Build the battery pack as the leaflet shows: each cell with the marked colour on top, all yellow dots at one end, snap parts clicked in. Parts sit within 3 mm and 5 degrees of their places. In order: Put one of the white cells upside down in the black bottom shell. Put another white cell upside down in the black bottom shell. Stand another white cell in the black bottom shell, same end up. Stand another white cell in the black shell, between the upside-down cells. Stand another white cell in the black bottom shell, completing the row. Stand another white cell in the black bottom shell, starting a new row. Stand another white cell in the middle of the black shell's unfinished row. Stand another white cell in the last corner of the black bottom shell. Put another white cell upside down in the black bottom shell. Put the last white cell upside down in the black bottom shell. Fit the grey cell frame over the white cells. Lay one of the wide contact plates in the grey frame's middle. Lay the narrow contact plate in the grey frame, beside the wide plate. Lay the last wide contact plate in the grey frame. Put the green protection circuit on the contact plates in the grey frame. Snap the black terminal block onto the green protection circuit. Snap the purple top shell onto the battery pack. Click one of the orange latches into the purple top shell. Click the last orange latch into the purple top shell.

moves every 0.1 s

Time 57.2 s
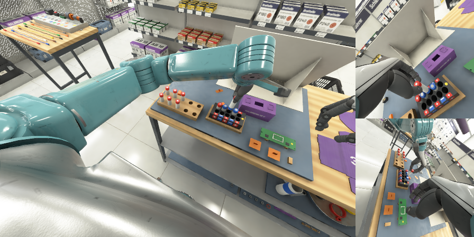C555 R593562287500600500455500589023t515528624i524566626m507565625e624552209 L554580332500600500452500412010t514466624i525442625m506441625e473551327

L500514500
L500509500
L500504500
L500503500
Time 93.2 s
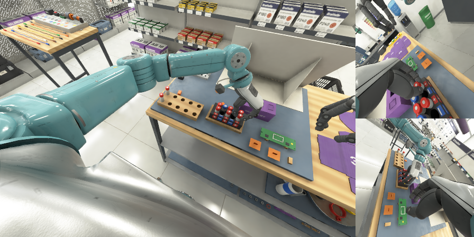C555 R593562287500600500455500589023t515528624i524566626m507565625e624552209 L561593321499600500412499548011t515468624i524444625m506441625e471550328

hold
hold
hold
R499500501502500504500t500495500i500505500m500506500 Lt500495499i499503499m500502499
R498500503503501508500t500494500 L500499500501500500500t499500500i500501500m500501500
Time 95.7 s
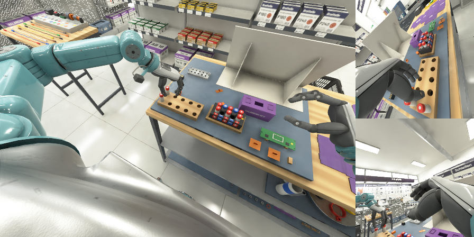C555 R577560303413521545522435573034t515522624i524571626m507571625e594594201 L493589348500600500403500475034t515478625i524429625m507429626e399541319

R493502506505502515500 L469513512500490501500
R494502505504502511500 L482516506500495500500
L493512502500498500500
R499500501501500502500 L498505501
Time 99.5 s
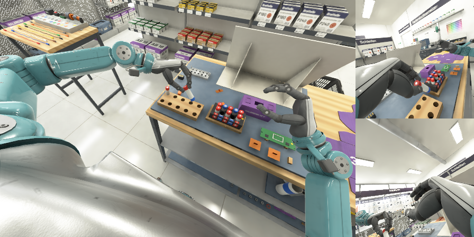C555 R562560312412500548537436567034t515522624i524571626m507571625e580601208 L508573340557576469420541456010t515466624i524440626m506442625e396545315

L524492488491500483500
L523492488491500482500
L523491488491500482500
L524492488491500483500
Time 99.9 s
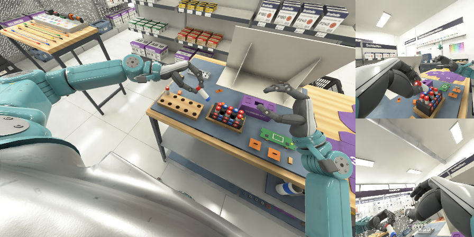C555 R562560312412500548537436567034t515522624i524571626m507571625e580601208 L517570335571558461431553451010t515466624i524440626m506442625e400556315

L525492488491500483500e522548490
L524492488490500483500e527554484
L523492488490500483500e530553480
L524492488491500483500
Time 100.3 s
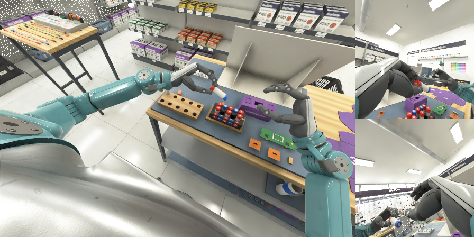C555 R562560312412500548537436567034t515522624i524571626m507571625e580601208 L528565329584530454446561442010t515466624i524440626m506442625e411576310

L525493488491500484500
L524493488492500484500
L519494490493500487500e535533474
L514495493495500490500e528524478
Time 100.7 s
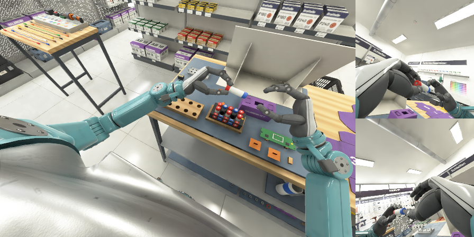C555 R562560312412500548537436567034t515522624i524571626m507571625e580601208 L538561325587506452460564435010t515466624i524440626m506442625e426592300

L508497496497499494500
hold
hold
hold
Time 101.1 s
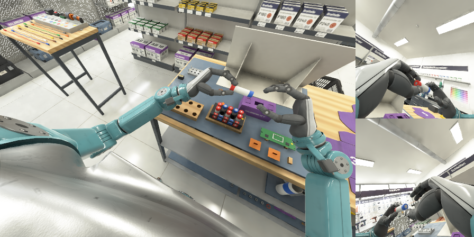C555 R562560312412500548537436567034t515522624i524571626m507571625e580601208 L540560324588500453464565433010t515466624i524440626m506442625e430596297

hold
L500500500
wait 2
R492501504501501501500 Lt500487496i498508497
R484502509501502502500
R480501511501501502500
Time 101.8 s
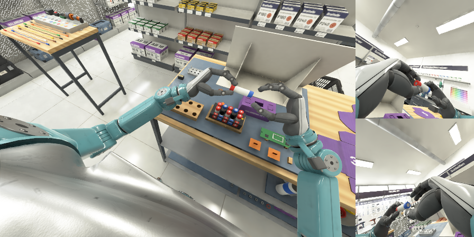C555 R559560314413498549538436566034t515522624i524571626m507571625e578602210 L540560324588500453464565433010t515466624i524440625m506442625e430596297

R482500510
R489500506e497501504
Re500500501
hold
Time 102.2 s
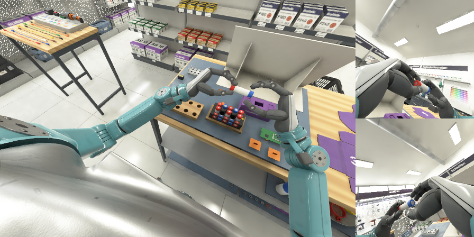C555 R554560316413497549539436566034t515522624i524571626m507571625e575603212 L540560324588500453464565433010t515466624i524440625m506442625e430596297

hold
R500500500500500501500t500505500i500493499m500495500
hold
Rt500505500i500494500m500495500
Rt500504500i500496500m500495500
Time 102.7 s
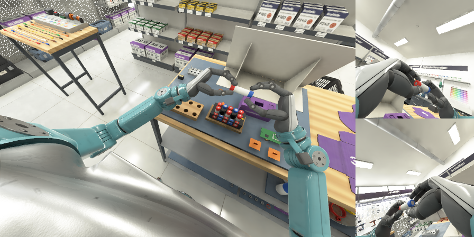C555 R554560316413497549540436566024t515527624i524564625m507566625e575603212 L540560324588500453464565433010t515466624i524440625m506442625e430596297

Rt500504500i500496500m500495500
Rt500504500i500495500m500495500
Rt500504500i500495500m500495500
Rt500504500i500495500m500495500
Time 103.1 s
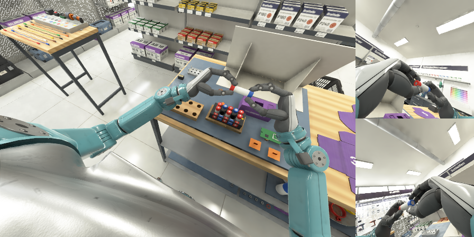C555 R554560316413497549540436566014t515531624i524560626m507560625e575603212 L540560324588500453464565433010t515466624i524440625m506442625e430596297

Rt500499500i500499500m500495500
Rt500503499i499498499m500499499
Rt501509497i499496498m500498498
Rt501512497m500497498
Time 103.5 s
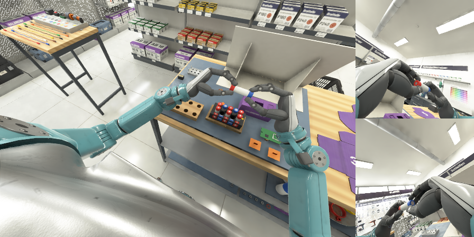C555 R554560316413497549540436566012t515531624i524558625m507559625e575603212 L540560324588500452464565433010t515466624i524440625m506442625e430596297

hold
Rt501509498i499495499
Rm499495498
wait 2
Lt500493498i499504499m500503499
Rt501510497 L500500500500500501500t501500500i500501500m500501500
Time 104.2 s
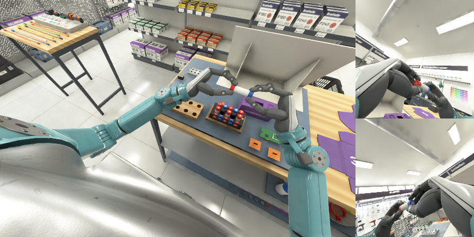C555 R554560316413496549540436566011t515532624i524558626m506558625e575603212 L540560324588500453464565433010t515466624i524440625m506442625e430596297

Ri499494498 Lt500501500i500499500m500499500
L498500501t500501500i500498500m500498500
L490500505t500501500i500497500m500497500
R500500500500500499500 L481501511501500502500t500502500i500497500m500497500
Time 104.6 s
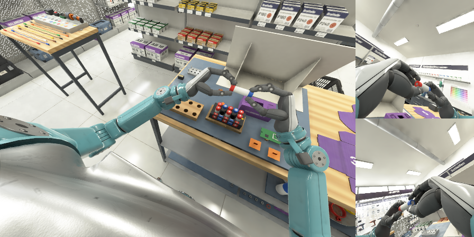C555 R554560316413497549540436566011t515533624i525558626m506558625e575603212 L538560325588501453463564433015t515469625i524438626m506439626e428595297

R501501500498501497500 L475504516504500507500t500508500i500492500m500491500
R502501500495502494500 L474507518507501512500t500509500i500492500m500490500
R502502501492502491500 L476509518508501516500
R502502502489503488500e549477491 L479510517509500517500e468464522
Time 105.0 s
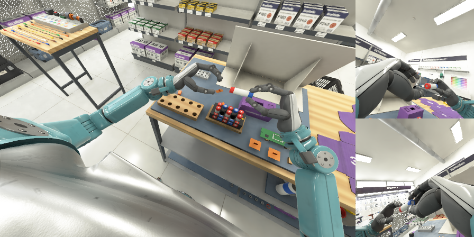C555 R554561316414504550537437568010t515533624i525558626m506558625e582600210 L529562331587514452455564437030t515476625i524430626m506431626e417586303

R501503503488504486500 L481510516509500517500e472463520
R500503502488504486500 L481510515509500517500e476464517
R500503502488504486500t501511497i498494498e539468502 L481511515510500517500e480466514
R500502503488504486500 L481511515510500517500
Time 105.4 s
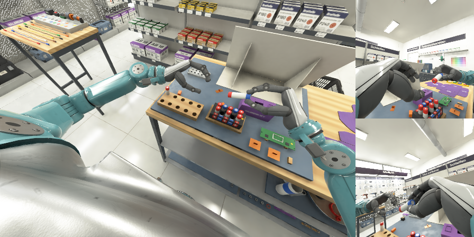C555 R555564318421533552527444578010t515533624i525558626m506558625e603587209 L520569338579544457438558446034t514478625i524429626m506429626e407572311

R500503504488504486500t502511497i498493498m500495498 L481510515509500517500
R500503505487504487500 L481510515509500517500
R500503505487504486500t502508498i499494498m500497499 L482510515509500517500
R500503505488504486500 L482511515509500517500
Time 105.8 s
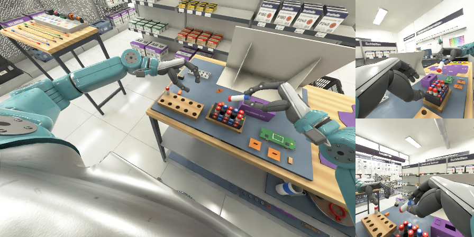C555 R555566319432556548522454586010t515533624i524558626m506558625e604585215 L512574345565567464425548454034t514478625i524429626m506429626e402560314

R499504504488504486500 L482511515509500517500
R499503504488504486500i498495498 L482511515509500517500
R499503504487504486500 L482511515510500517500
R499504505487504486500 L483511515510500517500
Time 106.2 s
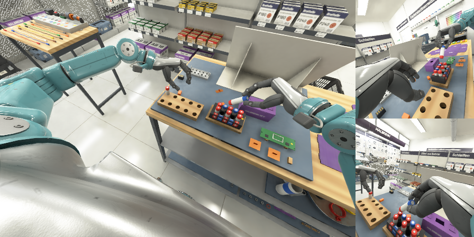C555 R555568321448576539519465592011t515532624i524558626m506558625e605580225 L503579351546585475415534459034t514478625i524429626m506429626e400553316

R498504505488504485500 L483511515509500517500
R498504505488504485500t501509497i499494498m500496498 L482511514509500517500
R499504505488504486500t501510497 L482511514509500517500
R498505505487504486500 L483512514509500517500
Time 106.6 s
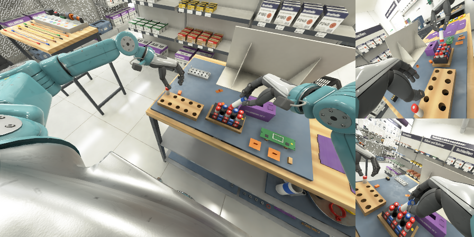C555 R555571322468591527519478596011t515532624i524558626m506558625e604573238 L495585358524596487409518463034t514478625i524429626m506429626e401550318

R499505505487504486500 L484513514509500517500
R498505505488503486500 L484515513509500516500
R498505505488503486500 L488518510507500512500e503498503
R498505505489504487500 L493521505504500507500e501500501
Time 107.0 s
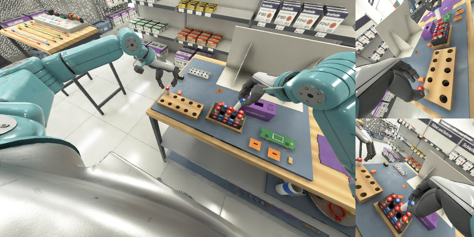C555 R556573324488599511521492598011t515533624i524558626m506558625e600565250 L488591364503600499407502464034t514478625i524429626m506429626e403549320

R499506504491503489500 L497514502
R499507503493502492500
R500505501
L501500500
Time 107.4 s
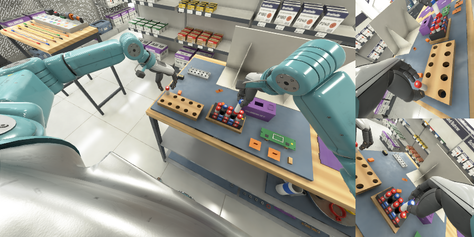C555 R556576325500600501524499597011t515533624i524558626m506558625e597562255 L487595364500600500407500464034t514478625i524429626m506429626e403549320

hold
hold
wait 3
R499502501
R499504502
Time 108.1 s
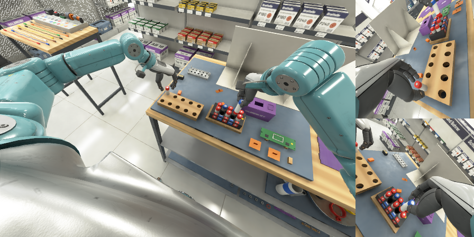C555 R556576325500600501523499597011t515533624i524558626m506558625e597562255 L487595364500600500407500464034t514478625i524429626m506429626e403549320

R499509502
R500513501
R501515500
R500513499
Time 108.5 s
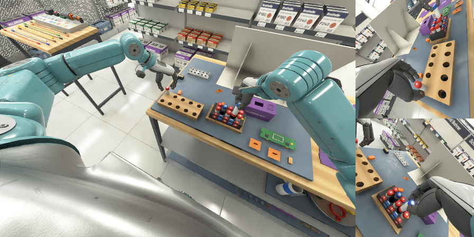C555 R556581325500600501523499597011t515533624i524558626m506558625e597564254 L487595364500600500407500464034t514478625i524429626m506429626e403549320

R500509499
R500504500
R500502501
R500503500
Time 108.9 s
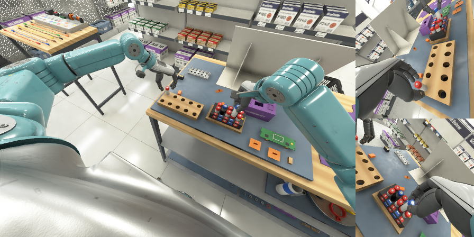C555 R555583325500600501523499597011t515533624i524558626m506558625e596566253 L487595364500600500407500464034t514478625i524429626m506429626e403549320

R500504500i498493497
R500504500
hold
hold
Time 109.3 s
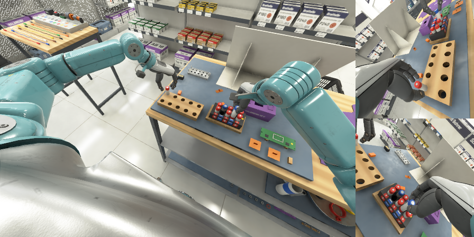C555 R555585325500600501523499597011t514532624i524558625m506558625e596566253 L487595364500600500407500464034t514478625i524429626m506429626e403549320

hold
R501505499502500501500e505502495
R502511498503500502500e506506490
R502513497
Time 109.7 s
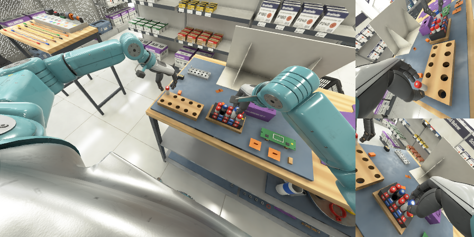C555 R556587325499600503523498597011t514532624i523558625m506558625e598567250 L487595364500600500407500464034t514478625i524429626m506429626e403549320

R500510499501500501500
R499507500501500500500
hold
hold
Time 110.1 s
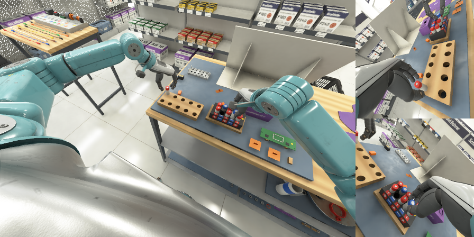C555 R556590325498600504524496597011t514532624i523558625m506558625e598569249 L487595364500600500407500464034t514478625i524429626m506429626e403549320

hold
Rt501505499i500497499m500498499 Lt501493500i500506500m500506500
R500499500500500501500t499500500i500499500m500499500
Rt500499500i500501500m500501500 Lt500493500i500506500m500506500
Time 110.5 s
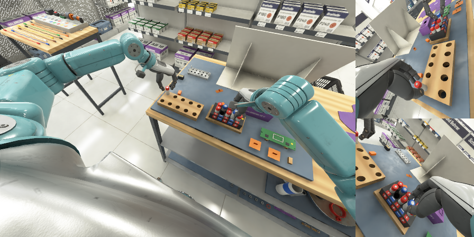C555 R556590325498600504524496597012t514532624i524558625m506558625e598569249 L487595364500600500407500464025t515473625i524433626m506433626e403549320

R500498500500500500500t500499500i499502500m500502500 Lt500494500i500506500m501506500
R501492499502499501500t500498500i500503500m500503500 Lt500495500i500506500m501506500
R502485498504498504500t500498500i500503500m500503500 Lt500495500i500506500m500506500
R503484495507498509500t501492500i500509500m500510500 Lt500494500i500507500m500506500
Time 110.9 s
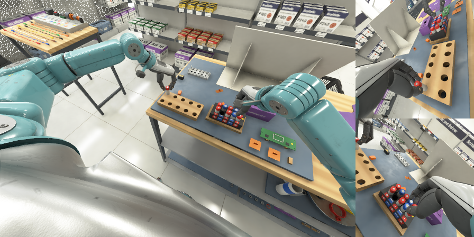C555 R556586324493599508522493597018t514529624i524562625m506562625e599569248 L487595364500600500407500464013t515468625i524440626m507440626e403549320

R504487493510497513500i500510500m500510500 Lt500497499i500502499m500502499
R505489492512496514500 Lt501492497i499503498m500503498
R505489493513495515500 Lt501487495i498505497m499505496
R505489493513495515500 Lt501485495i498507498m499506497
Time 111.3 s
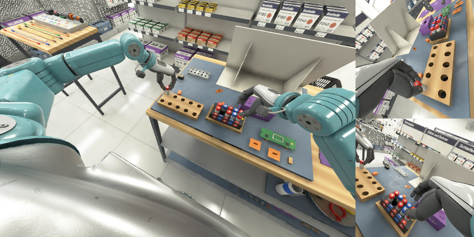C555 R557581322472593524519481596034t515522624i524571625m506571625e605574236 L487595364500600500407500464011t515466624i524440625m506441625e403549320

R505489493513496515500 L500498500
R505489493513496515500 L500488500
R505490493513495515500 L501477499500500499500
R505490493513495515500e506505468 L507472495497500495500
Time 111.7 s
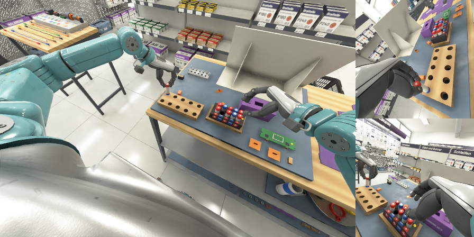C555 R558576319452579538518467593034t515522624i524571625m506571625e608578222 L488589364502600500407501464010t515466624i524441626m506441625e403548320

R504491493513496515500e505504470 L513473490494500490500
R504491494513496515500e503503473 L517479486492500485500
R504491494513495515500e502502476 L519486485491500483500
R504490494513495515500e504499479 L519489485491500483500
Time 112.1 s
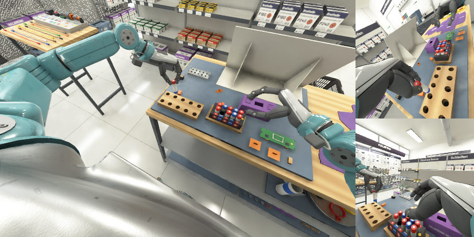C555 R559571317434559547521454587034t515522624i524571625m506571625e610579211 L496581358522597488409517463010t515466624i524441626m506441625e402548319

R503491494512495515500 L520491485491500484500
R503492495511496514500 L518491486491500485500
R503492495511497512500e502498490 L517492487492500486500
R503492496510497512500e486517493 L516492487493500486500
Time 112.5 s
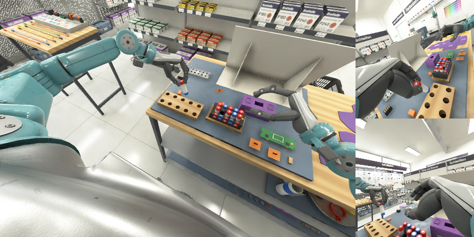C555 R560567315423540550525446580034t515522624i524571625m506571625e612577204 L503577352540589478413529460010t515466624i524441626m506441625e401551318

R503492496511496514500e466538496 L518492485492500485500
R503491495513495515500 L520492484491500483500
R503491494513495515500 L521492484491500483500
R503491495512496513500 L521492484491500483500
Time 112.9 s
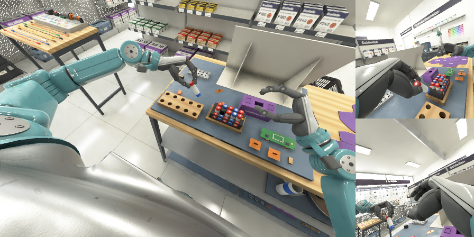C555 R561562313414512550533438572034t515522624i524571625m506571625e595593204 L513572344561572467423545455010t515466624i524441626m506441625e402556317

R502493496510497511500 L521492484491500483500
R501495497507498507500 L521492484490500483500
L521491483490500483500
R500500500501500501500 L521492483491500483500
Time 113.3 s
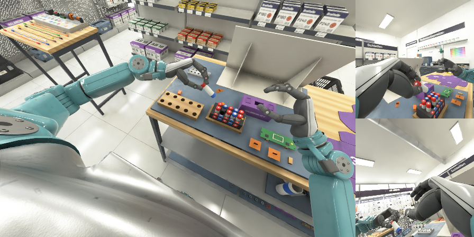C555 R562560312412500548537435567034t515522624i524571625m506571625e586599207 L522568337576550458435555448010t515466624i524441626m506441625e406567314

L521492483491500483500
L521492483491500483500
L522492483491500483500
L523493483491500483500e529535480
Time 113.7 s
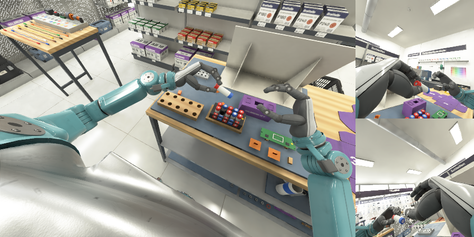C555 R562560312412500548537435567034t515522624i524571625m506571625e585599207 L532564330585524453449562440010t515466624i524441626m506441625e416582308

L522493483491500483500e532534477
L519493485492500485500e532531476
L516494488494500488500
L511496492496500492500
